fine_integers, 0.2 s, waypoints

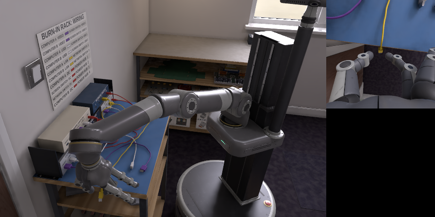R 757 191 21, -8 -22 -97, -88 47 -3, 33, tips 0 -33 176, 30 124 158, 0 23 178, -30 125 157. Base. Camera 811 855 756, -34 -78 -52, -92 38 3
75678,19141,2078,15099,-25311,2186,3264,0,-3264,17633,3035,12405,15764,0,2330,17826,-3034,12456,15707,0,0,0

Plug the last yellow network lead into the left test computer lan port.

75582,19334,1761,15122,-25083,2330,1755,0,-2719,17533,3034,12480,15718,0,1671,17629,-3034,12417,15794,21,0,-1
